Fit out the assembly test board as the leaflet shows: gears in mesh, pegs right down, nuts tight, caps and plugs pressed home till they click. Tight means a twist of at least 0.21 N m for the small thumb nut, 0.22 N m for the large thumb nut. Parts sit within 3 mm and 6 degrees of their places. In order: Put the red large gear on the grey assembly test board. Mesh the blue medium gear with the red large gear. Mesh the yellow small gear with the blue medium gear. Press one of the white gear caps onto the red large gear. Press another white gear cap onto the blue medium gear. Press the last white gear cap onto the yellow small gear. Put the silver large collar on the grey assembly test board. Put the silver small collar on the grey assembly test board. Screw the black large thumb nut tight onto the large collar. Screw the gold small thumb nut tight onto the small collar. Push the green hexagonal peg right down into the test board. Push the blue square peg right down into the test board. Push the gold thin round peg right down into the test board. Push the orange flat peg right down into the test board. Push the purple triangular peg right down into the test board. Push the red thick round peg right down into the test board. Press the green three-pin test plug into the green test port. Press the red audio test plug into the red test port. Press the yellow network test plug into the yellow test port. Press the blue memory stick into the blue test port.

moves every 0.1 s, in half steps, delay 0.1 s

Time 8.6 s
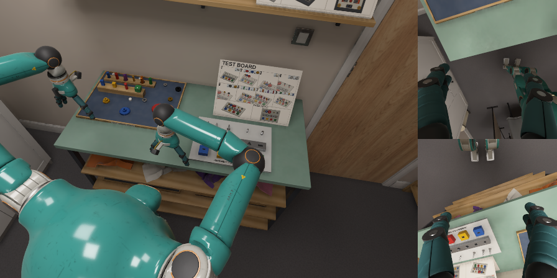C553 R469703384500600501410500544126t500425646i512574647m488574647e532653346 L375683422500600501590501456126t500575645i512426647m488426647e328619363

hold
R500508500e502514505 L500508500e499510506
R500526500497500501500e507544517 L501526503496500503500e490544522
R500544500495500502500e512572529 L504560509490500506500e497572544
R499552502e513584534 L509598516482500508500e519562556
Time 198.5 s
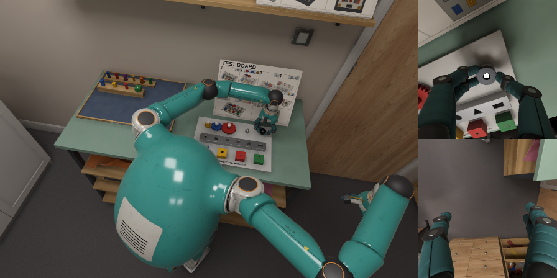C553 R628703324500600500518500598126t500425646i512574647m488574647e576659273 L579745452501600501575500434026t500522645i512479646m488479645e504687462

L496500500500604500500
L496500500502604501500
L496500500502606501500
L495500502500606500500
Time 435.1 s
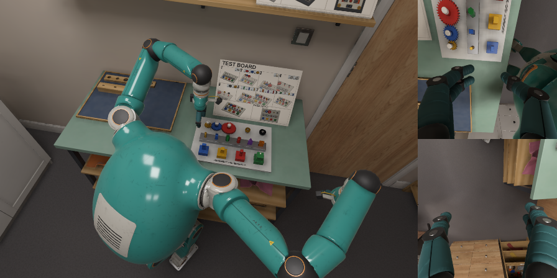C553 R607703327500600500518500598126t500425646i512574647m488574647e555660276 L497700427500600500487500401042t500530645i512471647m488471647e446654481

L521588482t500497499i500503499m500503499e536536501
L520598479500502500500t500498500i500502500m500502500e539540499
L517598482501502498500t500497499i500503499m500502499
L511586488501502498500t500493499i500506499m500506499
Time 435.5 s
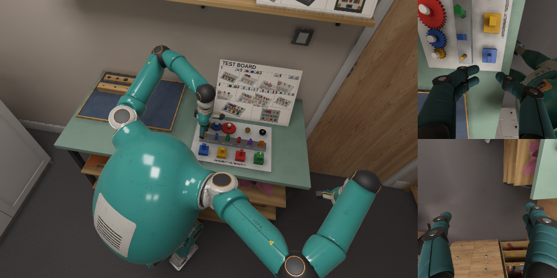C553 R607703327500600500518500598126t500425646i512574647m488574647e555659276 L502720424500600501485501401028t500523645i512478646m488478646e454661481

L506566494t500500501i500501500m500501500
L502546496t500497500i500503500m500503500
L500532500t500502501i500498501m500498501
L500526500
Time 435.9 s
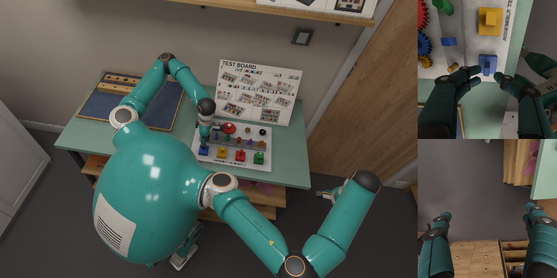C553 R607703327500600500518500598126t500425646i512574647m488574647e555660276 L503733422500600501485501401021t500520645i512482646m488481646e459670482

L500526500
L500522500
L500516500
L500510500
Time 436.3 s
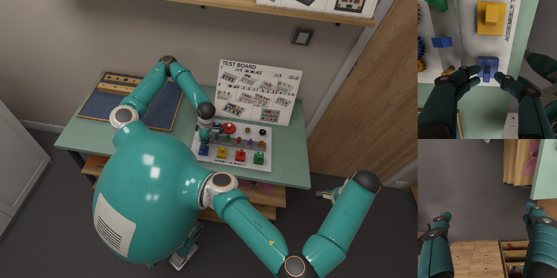C553 R607703327500600500518500598126t500425646i512574647m488574647e555660276 L503738422500600501485501401024t500521645i512480647m488480647e459674482

hold
L500502500
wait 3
Lt500495500i500505500m500505500
hold
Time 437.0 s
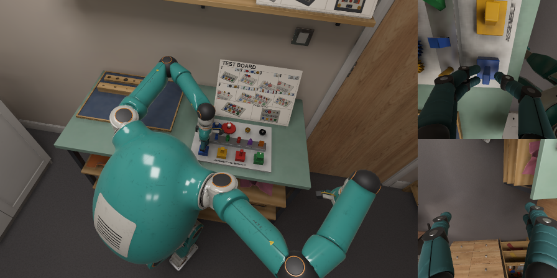C553 R607703327500600500518500598126t500425646i512574647m488574647e555660276 L503739422501600501485501401024t500521645i512480647m488480647e460675483

Lt500495500i500505500m500505500
Lt500495500i500506500m500505500
Lt500495500i500505500m500505500
Lt500495500i500506500m500505500
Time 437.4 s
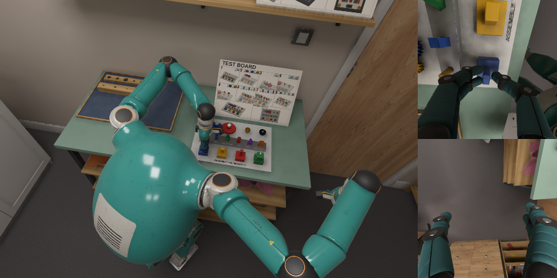C553 R607703327500600500518500598126t500425646i512574647m488574647e555660276 L503739422501600501485501401013t500515645i512486647m488485647e460675483

Lt500499500i500502500m500501500
Lt500493497i500506497m500505498
Lt500487494i500511495m500510496
Lt500483491i500514493m500513494
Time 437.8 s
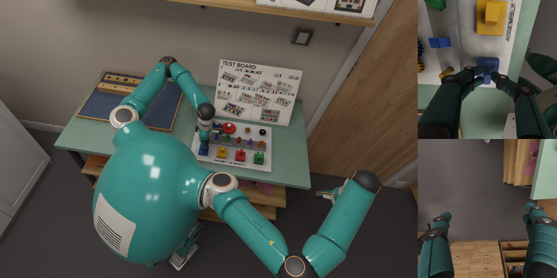C553 R607703327500600500518500598126t500425646i512574647m488574647e555660276 L503739422501600501485501401008t500513646i512488647m488488647e460675483

Li500513494
Lt500483492i500514494m500513494
hold
Lm500513495
hold
L500500500
L500504500
L498508499
L498510499
L500510500
L500510500
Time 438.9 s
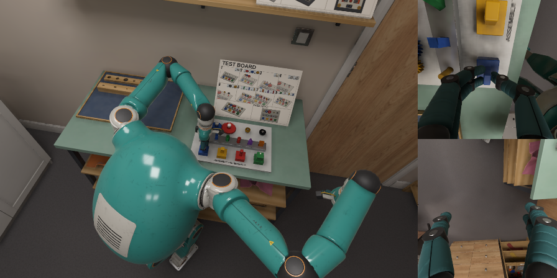C553 R607703327500600500518500598126t500425646i512574647m488574647e555660276 L503740422501600501485501401006t500512645i512489646m488488646e460675483

L500508500
L500502500
L500498500
L500496500e498490499
L500494500
hold
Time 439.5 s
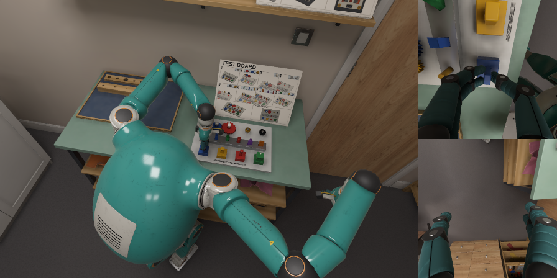C553 R608703327500600500518500598126t500425646i512574647m488574647e555659276 L503739422500600501485501401006t500512645i512489646m488488646e460675482

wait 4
Lt500491496i500507497m500507497
Lt500501500i500501500m500501500
Lt500501500i500499500m500498500
Lt500502500i500497500m500497500
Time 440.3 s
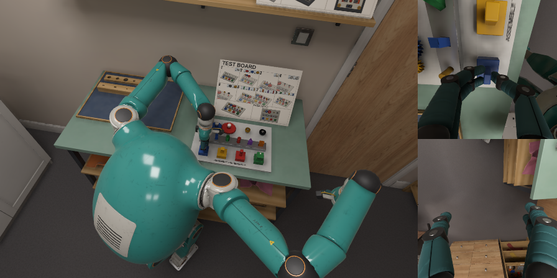C553 R607703327500600500518500598126t500425646i512574647m488574647e555659276 L503739422501600501485501401008t500513646i512488647m488488647e459674482

Lt500503500i500496500m500496500
Lt500508500i500492500m500493500
Lt500509500i500491500m500492500
hold
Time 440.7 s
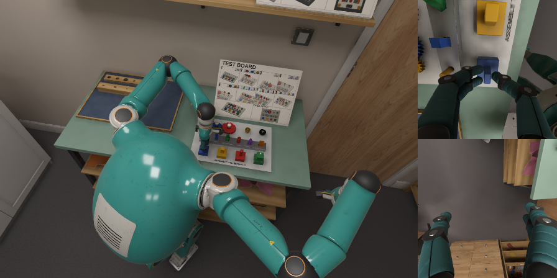C553 R607703327500600500518500598126t500425646i512574647m488574647e555659276 L503739422501600501485501401017t500518646i512484647m488483647e459674482

hold
hold
L500490500
L500472500
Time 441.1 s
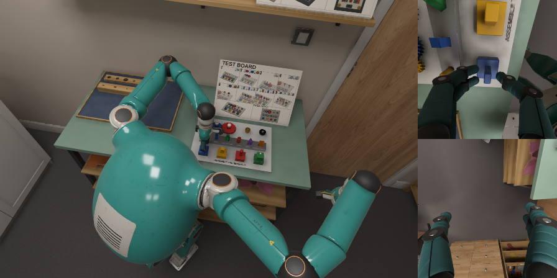C553 R607703327500600500518500598126t500425646i512574647m488574647e555659276 L503739422500600501485501401030t500524646i512477647m488478647e459673482

L500448500
L503424499
L507406499
L515394501e493440483
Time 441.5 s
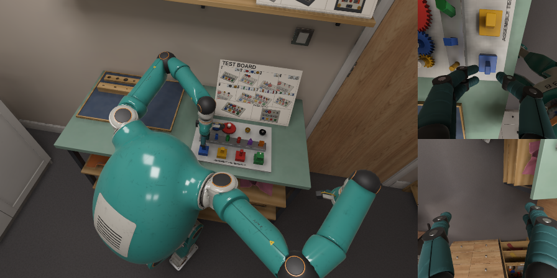C553 R607703327500600500518500598126t500425646i512574647m488574647e555659276 L503728422501600501485501401030t500524646i512477647m488477647e458668482

L527388501e502440476
L543392501e515448469
L562404499e533458461
L581420501e545466454
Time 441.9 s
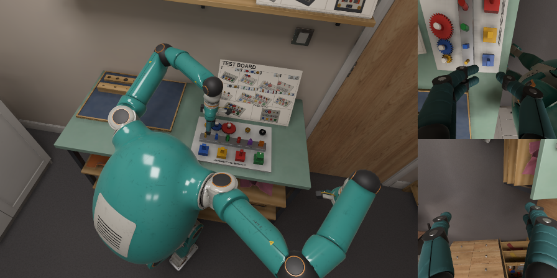C553 R607703327500600500518500598126t500425646i512574647m488574647e555660276 L509704423501600501485501401030t500524646i512477647m488477647e459655477

L598444501e558478447
L611468501e568494442
L617486502e572502435
L619500503e571508429
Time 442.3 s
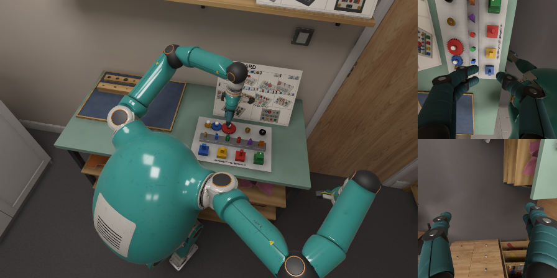C553 R607703327500600500518500598126t500425646i512574647m488574647e555659276 L530690423500600500485500401030t500524646i512477647m488477647e471650465

L614508503e570512422
L607516504e566518417
L589522503
L567528502
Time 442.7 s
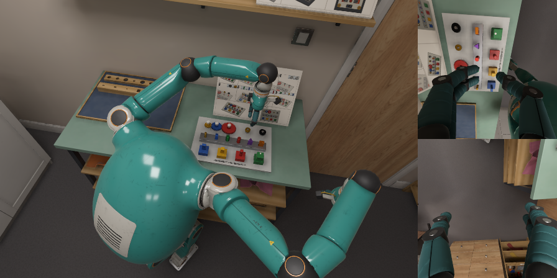C553 R607703327500600500518500598126t500425646i512574647m488574647e555659276 L554691424499600500485500401030t500524646i512477647m488477647e487653448

L545528502
L522522501
L508514502
L504508502
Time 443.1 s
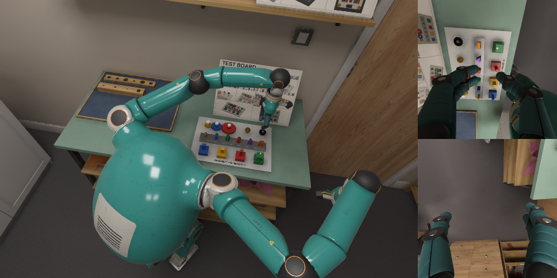C553 R607703327500600500518500598126t500425646i512574647m488574647e555659276 L565696424500600501485501401030t500524646i512477647m488477647e494658437

hold
hold
hold
hold
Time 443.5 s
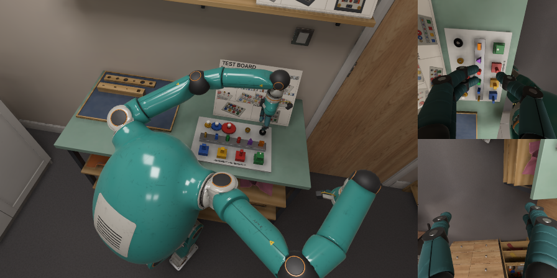C553 R607703327500600500518500598126t500425646i512574647m488574647e555659276 L565697424500600501485501401030t500524646i512477647m488477647e494658437

hold
hold
hold
hold
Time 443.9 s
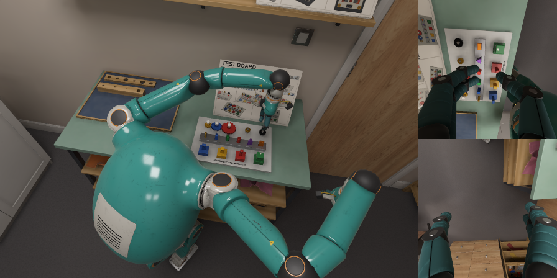C553 R607703327500600500518500598126t500425646i512574647m488574647e555659276 L565697424500600501485501401030t500524646i512477647m488477647e494658438

hold
hold
hold
hold
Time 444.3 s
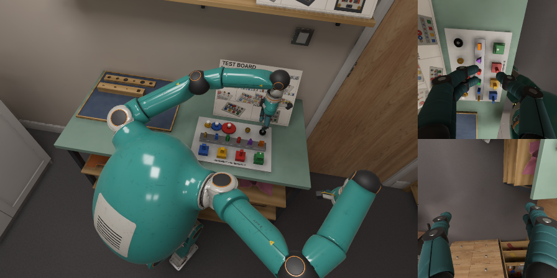C553 R607703327500600500518500598126t500425646i512574647m488574647e555659276 L565697424500600501485501401030t500524646i512477647m488477647e494658438

done
